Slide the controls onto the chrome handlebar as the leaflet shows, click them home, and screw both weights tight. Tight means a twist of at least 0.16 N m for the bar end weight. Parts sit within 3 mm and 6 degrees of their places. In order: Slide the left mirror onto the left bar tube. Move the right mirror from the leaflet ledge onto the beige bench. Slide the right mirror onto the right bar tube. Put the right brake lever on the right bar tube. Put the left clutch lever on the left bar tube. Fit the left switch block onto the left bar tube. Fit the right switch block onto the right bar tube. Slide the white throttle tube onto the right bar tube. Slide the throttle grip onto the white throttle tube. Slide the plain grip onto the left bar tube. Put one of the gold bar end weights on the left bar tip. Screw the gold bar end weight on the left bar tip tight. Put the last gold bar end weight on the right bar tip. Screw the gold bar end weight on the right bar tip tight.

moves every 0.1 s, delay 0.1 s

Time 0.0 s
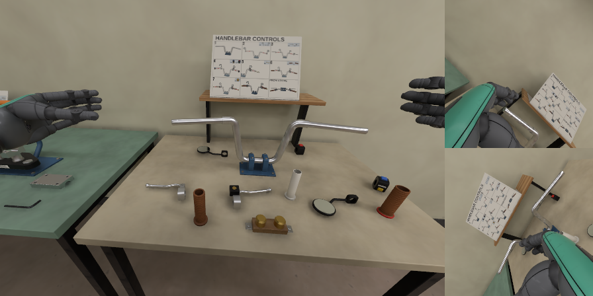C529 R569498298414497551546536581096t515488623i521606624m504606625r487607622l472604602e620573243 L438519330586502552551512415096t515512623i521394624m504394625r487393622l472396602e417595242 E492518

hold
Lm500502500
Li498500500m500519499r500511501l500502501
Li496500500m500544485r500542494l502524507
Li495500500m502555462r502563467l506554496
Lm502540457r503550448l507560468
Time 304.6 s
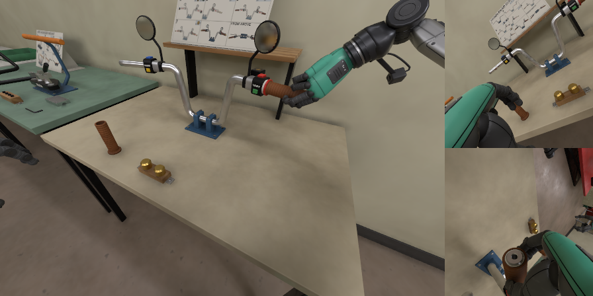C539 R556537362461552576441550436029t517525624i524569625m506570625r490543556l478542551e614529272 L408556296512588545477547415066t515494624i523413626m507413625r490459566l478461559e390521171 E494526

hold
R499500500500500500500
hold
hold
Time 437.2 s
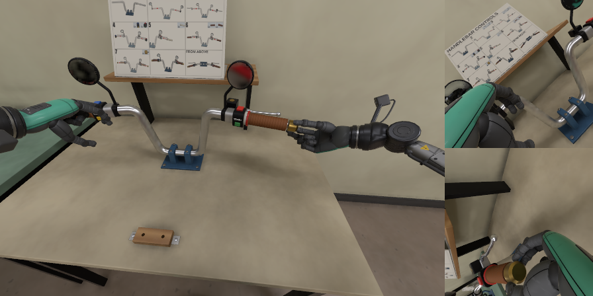C541 R558564350405484528500587549031t515522624i524569625m506568626r490540566l478539560e625555242 L421559337518588544466547419051t515486625i524421626m506420625r490460566l479460560e376522217 E503534

R498499498445499519500t501502500i500501500m500498499
R498499498445499519500t501512498i499497499m500493498r500500499l500500499
R498498498445499519500t502521495i499492498m500489497r500500497l501500497
R499498498445500519500t503527492i498488497m499487495
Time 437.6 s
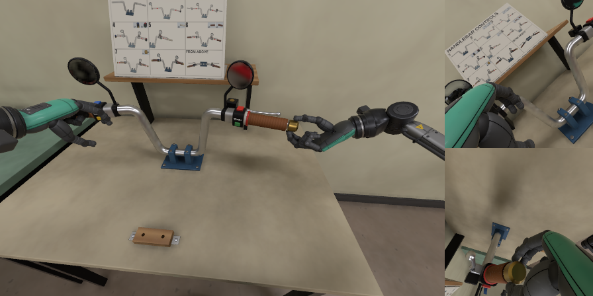C541 R558564349411485542470590469029t514523624i524568625m506567625r490540565l478539559e620555255 L421559337518588544466547419051t515486625i524421626m506420625r490460566l479460560e376522217 E503534

R499498498445500519500r500500497l501501497
R499498499446500519500i498488497m499487495r500500497l501501497
R499498499446500519500
R499497499446500520500r500500497l500500498
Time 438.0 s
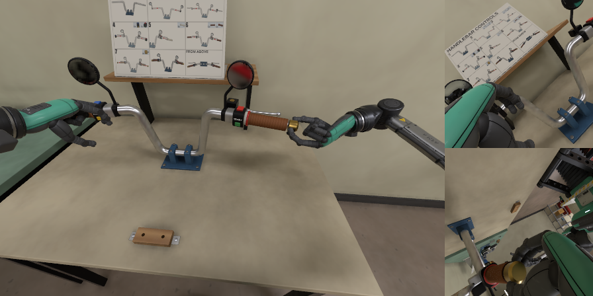C541 R558563349413495550453542422027t514524624i523567625m505566625r491540561l479540556e615556262 L421559337518588544466547419051t515486625i524421626m506420625r490460566l479460560e376522217 E503534

R499497500446500520500
R500497500446500520500t504527492r499501497l500500498
R500497500445500520500
R500497501445501520500e504509490
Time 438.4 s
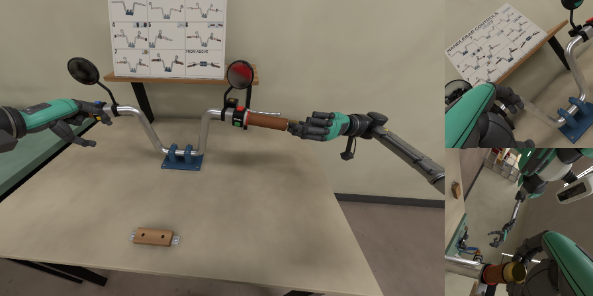C541 R558563349413509548452464420027t514524624i523566625m505565625r490540558l479540553e610560266 L421559337518588544466547419051t515486625i524421626m506420625r490460566l479460560e376522217 E503534

R500497501446501519500r500501499l500501499
R500498501446501519500
R500498501446501520500
R500498501445501520500r500501499l500501499
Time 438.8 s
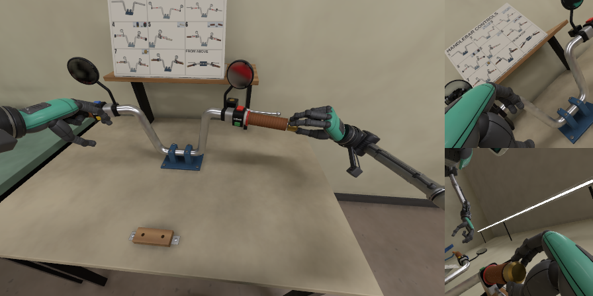C541 R558562349409518538470409472027t514524625i523566625m505565625r490541557l478541552e612563260 L421558337518588544466547419051t515486625i524421626m506420625r490460566l479460560e376522217 E503534

R500499501446501519500
R500499501451501517500
R500499500458501514500
R500499500474500509500
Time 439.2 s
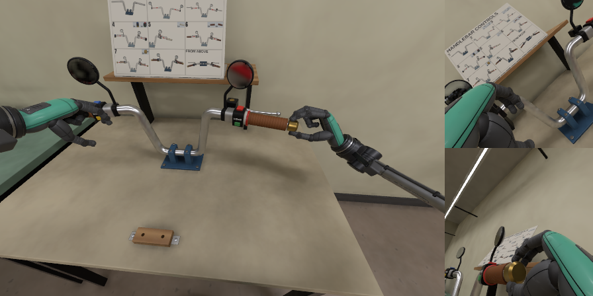C541 R558563350405516525497410544027t514524625i523566625m505565625r490542556l478542551e619561250 L421558337518588544466547419051t515486625i524421626m506420625r490460566l479460560e376522217 E503534

hold
hold
hold
R499497498502501499500t502514497i499495499m500494498
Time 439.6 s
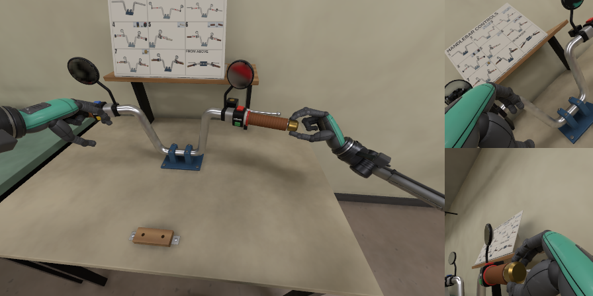C541 R558563350403513522504422563027t513524624i523566625m505565625r490542556l478542551e621559247 L421559337518588544466547419051t515486625i524421626m506420625r490460566l479460560e376522217 E503534

R499497498503501498500t499500500i500499500m500499500
R499497498504500498500t500499500i500501500m500501500
R499497498507500497500t501499500i500502500m500502500
R499498498524500492500t501500500i500503500m500502500
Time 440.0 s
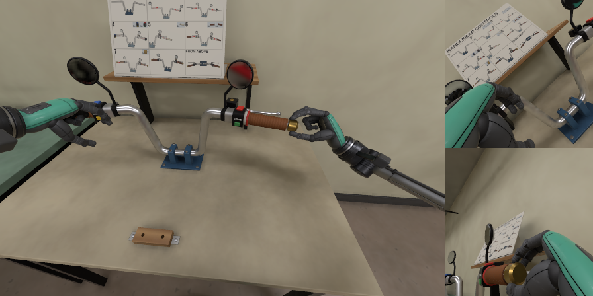C541 R558562350404514523503420560030t512521625i523566625m505566625r490542556l478542551e621559247 L421559337518588544466547419051t515486625i524421626m506420625r490460566l479460560e376522217 E503534

R499499498542500485500t501499500i500504500m500503500e487509520
R499500498551500482500t502495499i500508500m500509500r500500503l500499503
R499500499553499481500i500507500m501508500r500499503
R499501498554499481500t502496499m501506500r500498507l501498506
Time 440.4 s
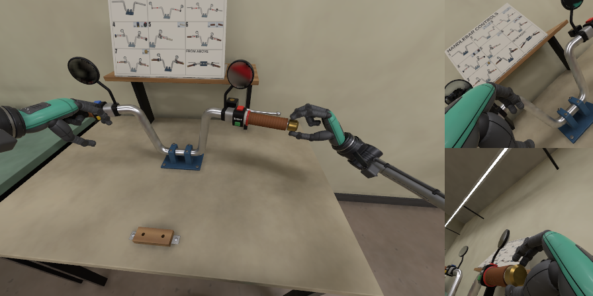C541 R558561349407518531487402516038t514518625i523571625m505571625r490542557l478541552e617562253 L421558337518588544466547419051t515486625i524421626m506420625r490460566l479460560e376522217 E503534

R499501498554499480500t501500500r500499505
R499502498554500480500i501501500r500500504l500500503
R500502498554499480500t500502501r500500502l500500502
R500502498554499481500r500500502
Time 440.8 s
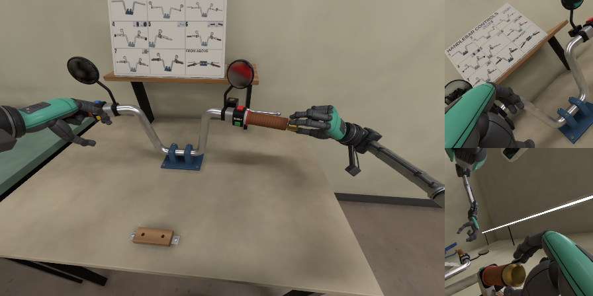C541 R558562349411515544461425446046t515515624i523576625m506577625r490541563l479540557e611562262 L421558337518588544466547419051t515486625i524421626m506420625r490460566l479460560e376522217 E503534

R500502499553499481500t500501500r500500502
R500502500553499481500l500500501e507487499
R500502500554499480500
R501502500554500481500
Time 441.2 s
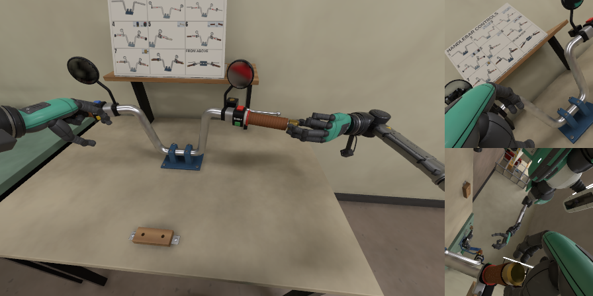C541 R558562349414503550450495414045t515517624i524577625m506577625r490541565l478539559e612558265 L421558337518588544466547419051t515486625i524421626m506420625r490460566l479460560e376522217 E503534

R501502500553500481500
R501502501553500481500
R501501501553499481500
R501500502553499481500
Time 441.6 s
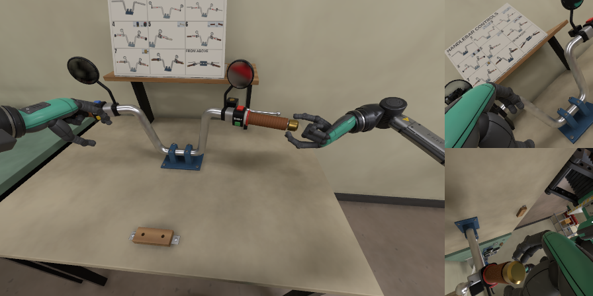C541 R558563349413490547459568439045t515517624i524577625m506577625r490541566l478539559e618555258 L421558337518588544466547419051t515486625i524421626m506420625r490460566l479460560e376522217 E503534

R501500502553500481500
R501500502553500481500
R501499501553500481500e512496473
R501498501553500482500
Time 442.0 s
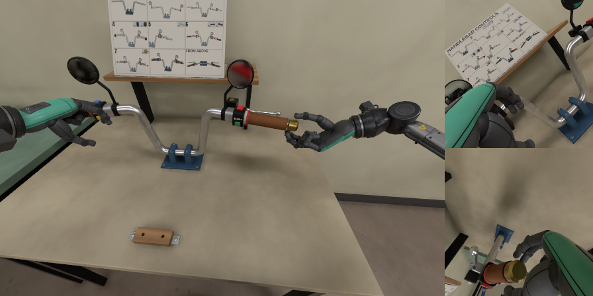C541 R558563350408484536485599505045t515517624i524577625m506577625r490541566l478539559e623555248 L421558337518588544466547419051t515486625i524421626m506420625r490460566l479460560e376522217 E503534

R501498501550500483500
R501500501532501489500
R501500501513501496500
hold
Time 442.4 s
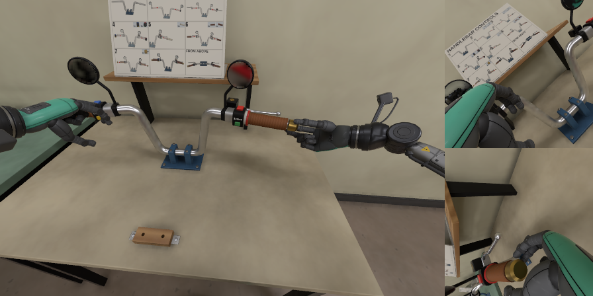C541 R558563350404487525506576564045t515517624i524577625m506577625r490541566l478539559e625555240 L421558337518588544466547419051t515486625i524421626m506420625r490460566l479460560e376522217 E503534

hold
R500501500497500501500t500503500i500497500m500497500
R501501500495500502500t500505500i500495500m500495500
R501501500495500503500i500495500m500495500
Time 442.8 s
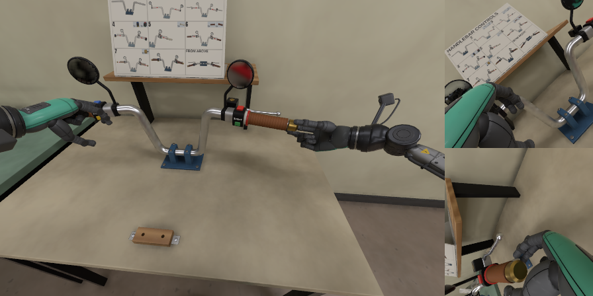C541 R558563350404487525506576565044t515517624i524576625m506576625r490541566l478539559e625556239 L421558337518588544466547419051t515486625i524421626m506420625r490460566l479460560e376522217 E503534

R500501500496500502500t500504500i500495500m500495500
R500500500496500501500t500504500i500495500m500495500
R500500500493499502500t500504500i500495500m500495500
R500500499476499509500t500504500i500495500m500495500
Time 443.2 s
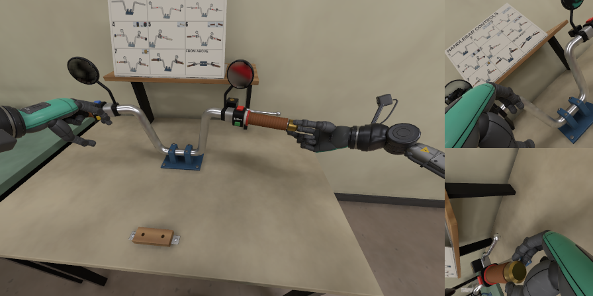C541 R558563350404486526504580560032t515522624i524569625m506570625r490541566l478539559e625555240 L421558337518588544466547419051t515486625i524421626m506420625r490460566l479460560e376522217 E503534

R499501498458500515500t500504499i499498499m500498499
R498500498448500518500t501514496i498494498m500494497r500500498l501500498
R498500497446500518500t503524493i498490497m500489495r500500497
R499499497445499519500t503526492i498488497m500489496l501500497
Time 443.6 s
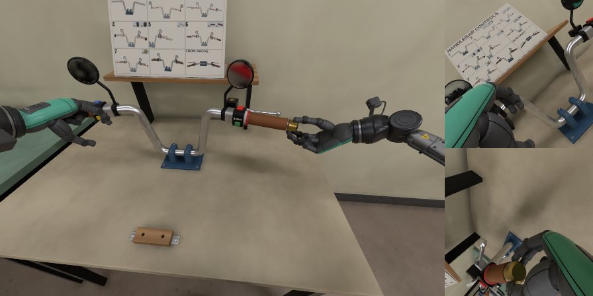C541 R558563350408482534487598515029t515524624i524567625m506568625r490541565l479539559e624554246 L421558337518588544466547419051t515486625i524421626m506420625r490460566l479460560e376522217 E503534

R499499497445499519500i498487497m500488496r500500497
R499499497446499519500r500500497l500500498
R499498497446500519500l500500498
R499498498446500519500r500500497l500501498
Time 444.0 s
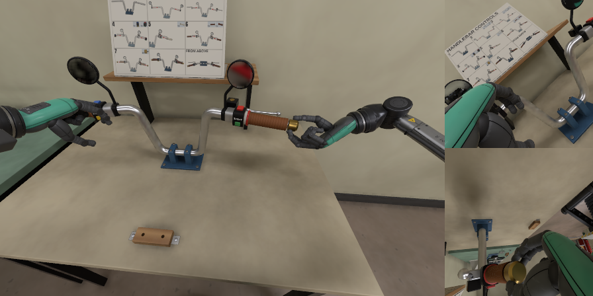C541 R558563349412489546462574445027t515524624i524566625m506567625r490540561l479540556e618555257 L421558337518588544466547419051t515486625i524421626m506420625r490460566l479460560e376522216 E503534

R499497498446500519500
R499497499446500519500t503526492r500501497l500501498
R499496499446500519500
R499496499446500519500e494507502
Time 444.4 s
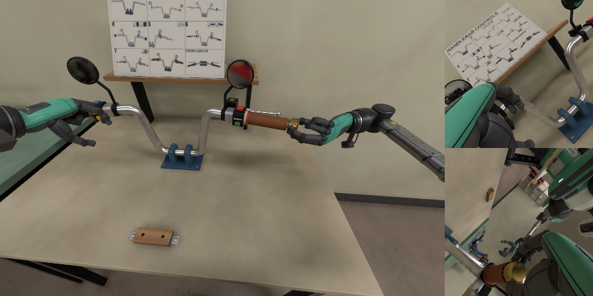C541 R558563349413502550450503413027t515524624i524566625m506566625r491541558l479541553e611558265 L421558337518588544466547419051t515486625i524421626m506420625r490460566l479460560e376522216 E503534

R499497500446501519500r499501499l500501498
R500497500446501519500
R500497501446501520500
R500497501445501520500i498489497m499490496r500501499
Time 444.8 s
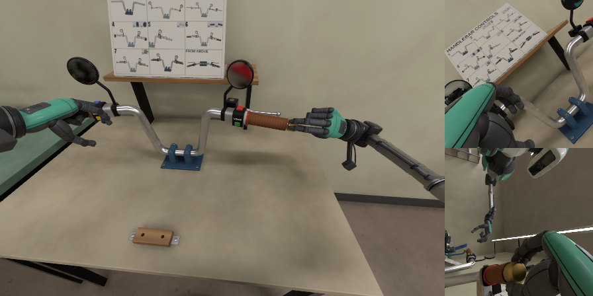C541 R558563349411515543459430441027t515524624i524566625m506566625r490542557l478542551e610561264 L421558337518588544466547419051t515486625i524421626m506420625r490460566l479460560e376522216 E503534

R500497501445501519500
R500498501446501519500
R500498501447501519500
R500499501450501517500
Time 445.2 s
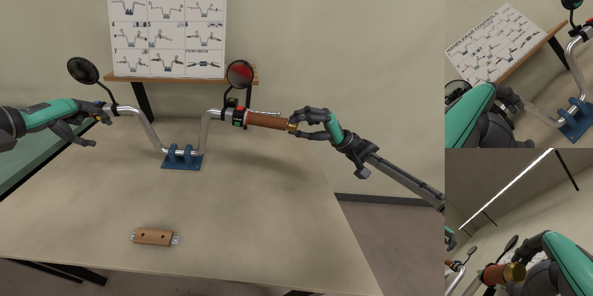C541 R558563349406518530484402509027t515524624i524566625m506566625r490543556l478542551e615563255 L421558337518588544466547419051t515486625i524421626m506420625r490460566l479460560e376522217 E503534

R500499501458501514500
R500499501474501508500
hold
hold
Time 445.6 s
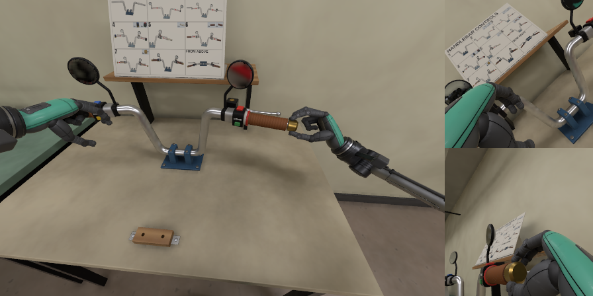C541 R558563350403513522504421562027t514524624i523566625m505566625r490543556l478542551e621560248 L421558337518588544466547419051t515486625i524421626m506420625r490460566l479460560e376522217 E503534

hold
R499498499502500499500t502514497i499495498m500495498
R499498499503500499500t499500500i500499500m500499500
R499498499504500499500t500499500i500501500m500501500
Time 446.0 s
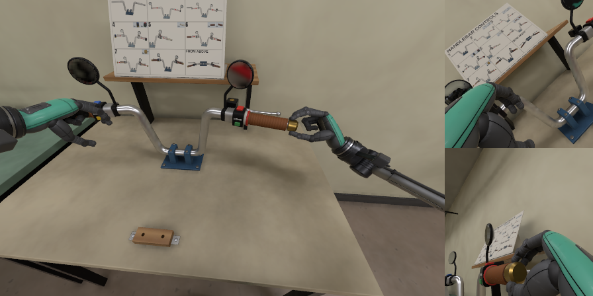C541 R558562350403513522503421562028t514523624i523566625m505566625r490543556l478542551e621560247 L421558337518588544466547419051t515486625i524421626m506420625r490460566l479460560e376522217 E503534

R499498499507500497500t500499500i500502500m500502500e499499503
R499498499524500491500t501500500i500503500m500503500
R499498498542500485500t501499500i500503500m500503500
R499500498552500482500t501494499i500509500m500508500r500500503l500499503
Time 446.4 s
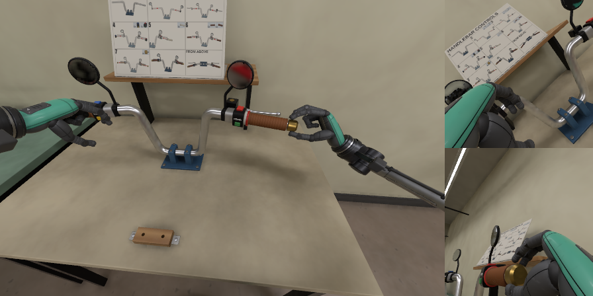C541 R558562350405516526496409542034t515519625i523568625m505569625r490543556l478542551e620560250 L421558337518588544466547419051t515486625i524421626m506420625r490460566l479460560e376522217 E503534

R499501499554500482500m501507500r500499504
R499501499554500481500r500498507l501498506
R499502498554500481500t500501500m501502500
R499502497554500481500r500501503l500500503e491490520
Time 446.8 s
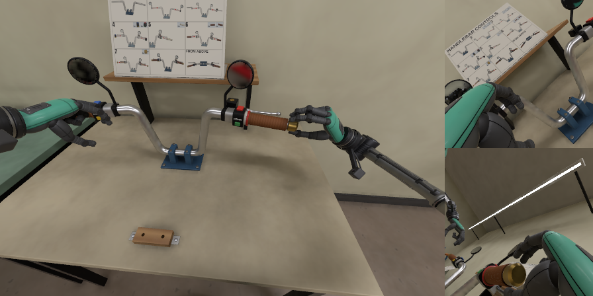C541 R557562349410517539470410470047t515514624i523576625m506576625r490541562l479540556e613564259 L421559337518588544466547419051t515486625i524421626m506420625r490460566l479460560e376522217 E503534

R499502498554499480500r500500502l500500502
R500502499553499480500r500500502l500500502
R500502499553500481500r500499502
R500502499553500481500
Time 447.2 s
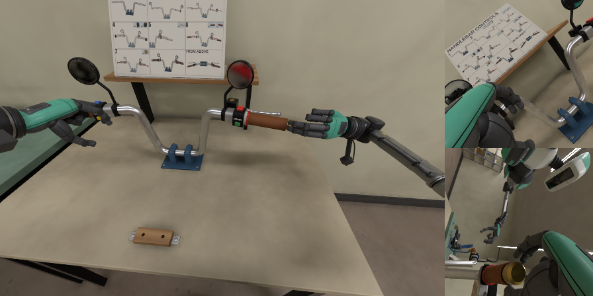C541 R557563349413508549452466419045t515516624i523577625m506577625r490541565l478540559e610560265 L421559337518588544466547419051t515486625i524421626m506420625r490460566l479460560e376522217 E503534

R501502499553500481500
R501502500553499481500
R500502501553499481500l500499501
R500502501554500481500
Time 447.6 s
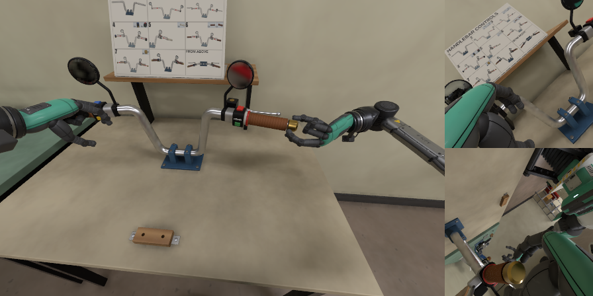C541 R557563349413494549453543423045t515516624i523577625m506577625r490541566l478540559e614557263 L421559337518588544466547419051t515486625i524421626m506420625r490460566l479460560e376522217 E503534

R501501501554500481500
R502500501553500481500
R501500502553500481500e516495473
R501500502553500481500
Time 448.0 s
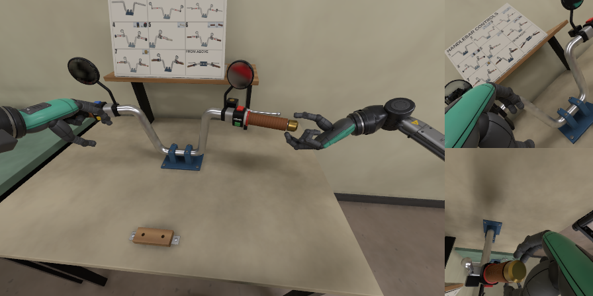C541 R558563350410484540474594478045t515516624i523577625m506577625r490540566l478539560e620555253 L421559337518588544466547419051t515486625i524421626m506420625r490460566l479460560e376522217 E503534

R501500502553500482500
R501499502553500482500
R501499501550501483500
R501499500532501489500
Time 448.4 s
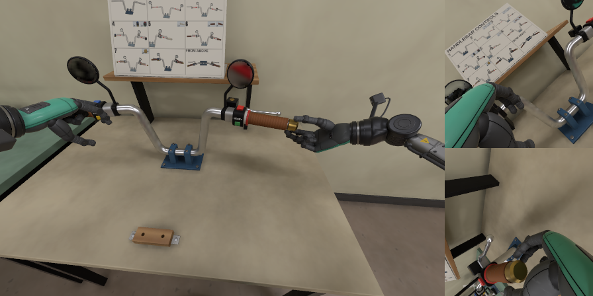C541 R558563350405485527500587550045t515516624i523577625m506577625r490540566l478539560e625555243 L421558337518588544466547419051t515486625i524421626m506420625r490460566l479460560e376522217 E503534

R501500500513501496500
hold
hold
R501500500497500501500t500503500i500498500m500497500
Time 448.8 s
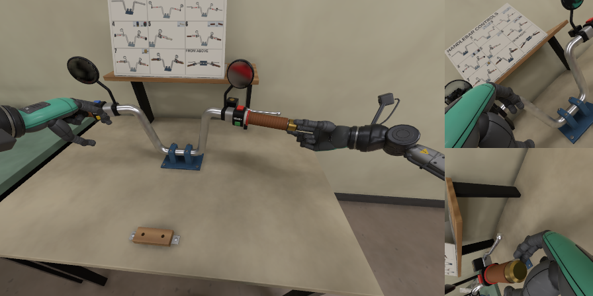C541 R558563350404486524506574566045t515516624i523577625m506577625r490540566l478539560e625556239 L421558337518588544466547419051t515486625i524421626m506420625r490460566l479460560e376522217 E503534

R501500500495500502500t500505500i500495500m500495500
R500500500495500502500m500495500
R500501500496500502500t500504500i500495500m500495500
R500500500496500502500t500504500i500495500m500495500
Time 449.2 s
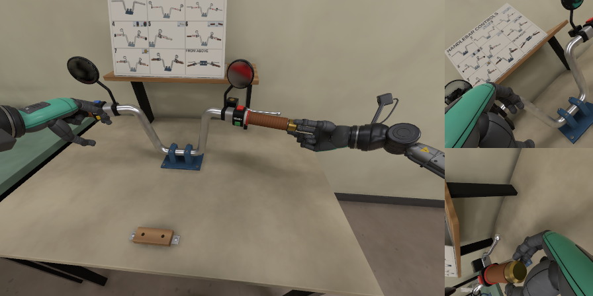C541 R558563350404486525505578562036t515521624i523572625m506572625r490540566l478539560e625556240 L421558337518588544466547419051t515486625i524421626m506420625r490460566l479460560e376522217 E503534

R500500500492500503500i500495500m500495500
R499500499476500508500t500504500i500495500m500498500
R499500498458500514500t500505499i500498499m500497499l501500499
R498500498448500518500t502517496i499493498m499492497r500500498l501501498
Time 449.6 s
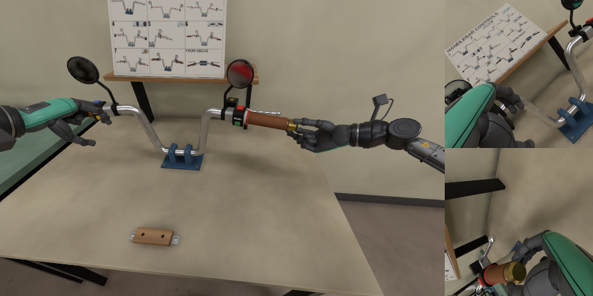C541 R558563350406484529497591542030t514523624i524568626m507569626r490540566l478539560e625555241 L421558337518588544466547419051t515486625i524421626m506420625r490460566l479460560e376522217 E503534

R498500498446499519500t504528491i498487496m499486494r500500497l501500497
R499500497446499519500t504531489i498485495m499484493r500500497l501500497
R499499497446499519500t504531489i498484495m500484494r500500497l501500497
R499499497445500519500r500500497
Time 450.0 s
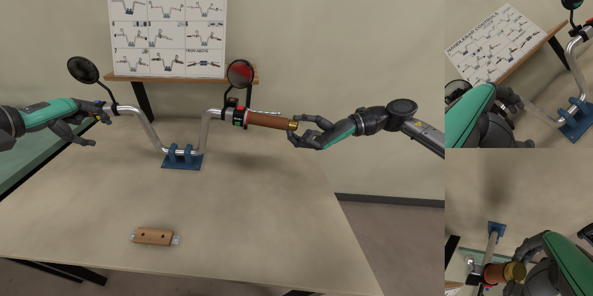C541 R558563349411485542470590469027t515525624i524567625m506567625r490540563l479539557e621555252 L421558336518588544466547419051t515486625i524421626m506420625r490460566l479460560e376522216 E503534

R499498497447500519500r500500497l500500498
R499498498455500516500t503532488r500500497l500500498
R499498499463499513500
R499498499468500512500i498486496r500501497l500501498
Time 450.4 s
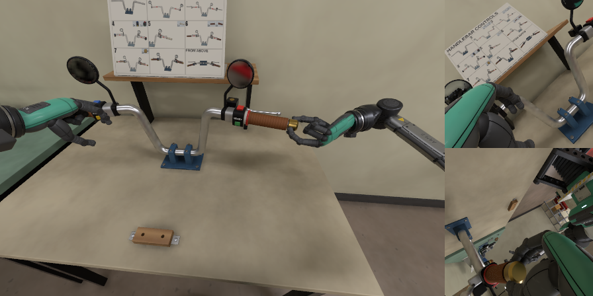C541 R558563349413495550453540421027t515525624i524566625m507567625r490540559l479539554e615556261 L421558336518588544466547419051t515486625i524421626m506420625r490460566l479460560e376521216 E503534

R499498499469500512500
R499498499469500511500
R499498499468500511500t504532488r499501499l500501499e495502503
R499498499468501511500
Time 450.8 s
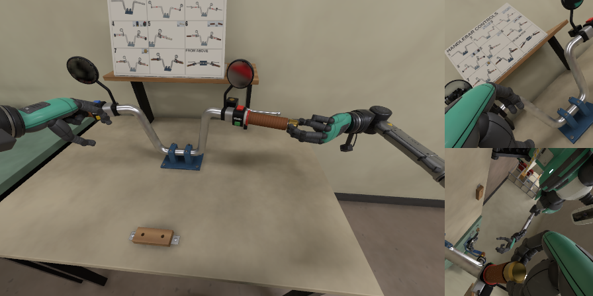C541 R557563349413503549450494413026t515525624i525566625m507567625r490541557l479540552e611558265 L421558336518588544466547419051t515486625i524421626m506420625r490460566l479460560e376522216 E503534

R500497499469501511500
R500498499469501511500r500502499l500501499
R500497499469501512500
R500497500468501512500
